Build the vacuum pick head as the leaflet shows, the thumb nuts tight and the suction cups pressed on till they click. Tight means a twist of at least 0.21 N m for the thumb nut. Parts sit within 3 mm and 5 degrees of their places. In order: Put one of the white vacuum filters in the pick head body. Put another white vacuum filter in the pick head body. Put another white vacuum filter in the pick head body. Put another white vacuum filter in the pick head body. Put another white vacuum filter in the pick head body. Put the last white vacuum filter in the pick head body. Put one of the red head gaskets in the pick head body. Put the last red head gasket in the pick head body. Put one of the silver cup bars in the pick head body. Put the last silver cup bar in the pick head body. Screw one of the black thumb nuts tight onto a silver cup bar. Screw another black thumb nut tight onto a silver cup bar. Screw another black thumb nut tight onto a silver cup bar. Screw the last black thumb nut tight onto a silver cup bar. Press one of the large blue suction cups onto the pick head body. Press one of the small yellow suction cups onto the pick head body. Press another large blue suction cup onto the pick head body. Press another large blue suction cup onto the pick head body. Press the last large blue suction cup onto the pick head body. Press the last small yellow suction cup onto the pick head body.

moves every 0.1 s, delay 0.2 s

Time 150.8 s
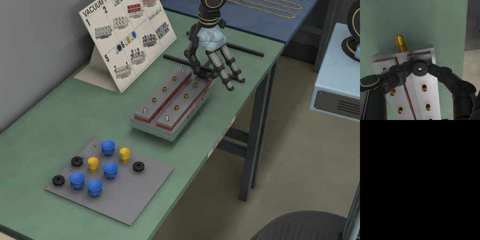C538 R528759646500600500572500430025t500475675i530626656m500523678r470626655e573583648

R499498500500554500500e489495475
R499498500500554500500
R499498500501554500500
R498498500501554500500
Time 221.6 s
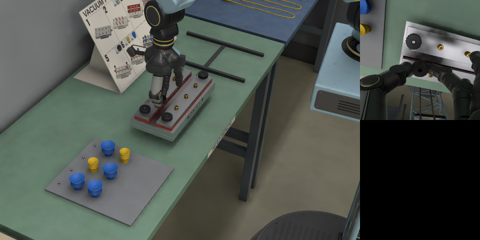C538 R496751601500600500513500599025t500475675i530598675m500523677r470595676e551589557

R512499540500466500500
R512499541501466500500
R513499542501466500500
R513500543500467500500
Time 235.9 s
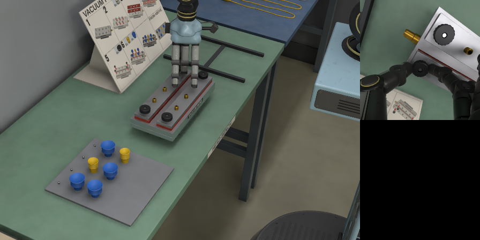C538 R512759654500600500503500400025t500475675i530608670m500523678r470606671e562586639

Ri500513491r500513491
Ri500513491
Ri500511491r500513490
Ri500510492r500510491
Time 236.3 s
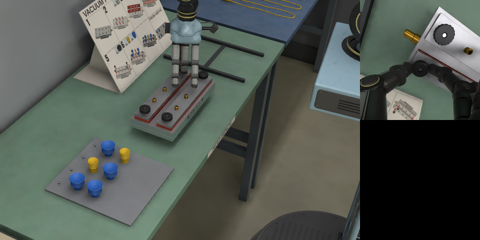C538 R512759654500600500503500400025t500475675i530617664m500524678r470616664e562586639

hold
hold
Ri500502498
hold
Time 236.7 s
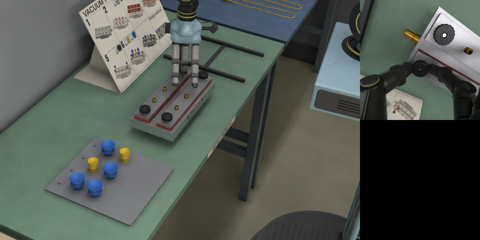C538 R512759654500600500503500400025t500475675i530625656m500524678r470625656e562586639

hold
R500499500500515500500
R500499500500531500500
R499499500500543500500
R499499501500551500500
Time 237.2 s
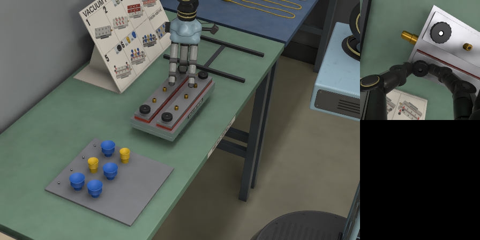C538 R512759654500600500487500401025t500475675i530626656m500524678r470626655e561586638

R499499501500554500500e487500474
R499499502501555500500
R499499502501555499500
R499499503500555500500
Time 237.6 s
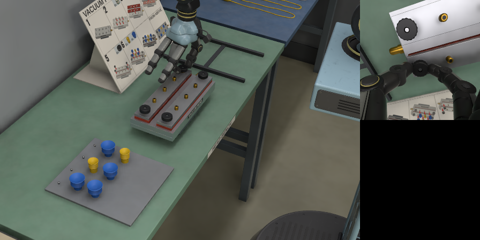C538 R512759653500600499422499438025t500475675i530626656m500524678r470626655e557586630

R499499503500555500500
R500499503501555499500
R500499503501555499500
R500499504501554500500
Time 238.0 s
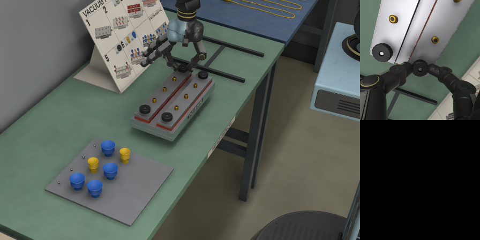C538 R512759653500600499401500517025t500475675i530626656m500524678r470626655e552586620

R501499504501553500500e487507472
R501499504500553500500e487509471
R501499503500552500500e488510473
R502499503501550499500
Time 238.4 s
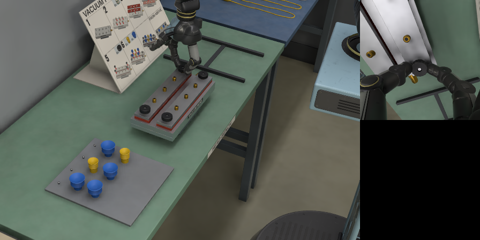C538 R512759654500600499454500589025t500474676i530626656m500522678r470626655e545590605

R502499503501549499500
R502499503500548500500
R502499502500547500500
R502499502500546499500
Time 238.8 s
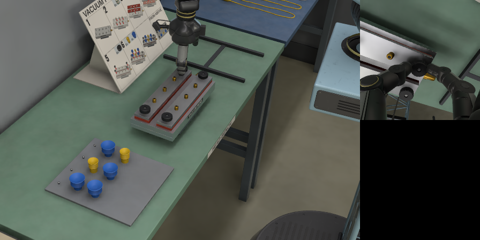C538 R512759654500600499528501596025t500473676i530626656m500521678r470626655e540594595

R502499502500546499500e489514474
R502499502501545500500
R502499501501544500500
R501499501500543500500
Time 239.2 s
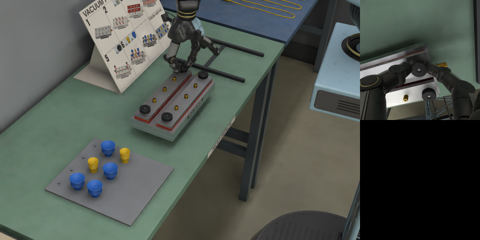C538 R512759654500600499579500562025t500473676i530626656m500521678r470626655e537599587

R501499501500543500500e492515480
R500499501500541500500
R500499500500526500500
hold
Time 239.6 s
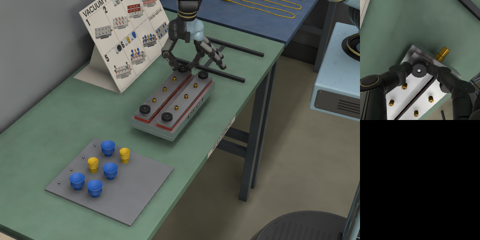C538 R513759654500600500600500500024t500474675i530626656m500522678r470626655e533604579

hold
hold
R500499500500503500500
R500499500500505500500
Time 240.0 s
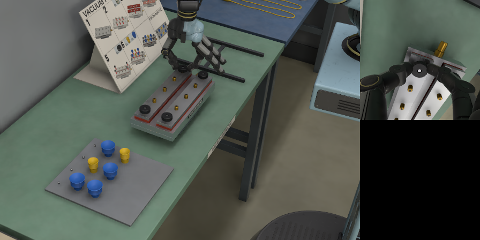C538 R513759654500600500599500486024t500475675i530626656m500522678r470626655e532606576

R500499500500504500500
hold
hold
R500498500t500517494m500474489r500500501
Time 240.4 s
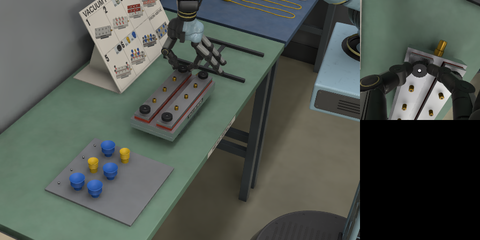C538 R513759654500600500598500481024t500475675i530626656m500522678r470626655e532607575

Rt500506498i500501500m500491497
Rt500499500m500499500r500499500
Rm500500499r500500499
Rt500499500i500500501m500500499r500500499
Rt500499500i500501500
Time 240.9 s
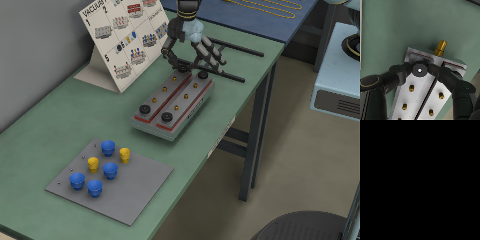C538 R513759654500600500598500481027t500474676i530626656m500524678r470626656e532607575

Rt500497500i500499501m500502500
Rt500493500m500506500r500501500
Rt500494500m500507500
Rt500497500m500504500r500499501
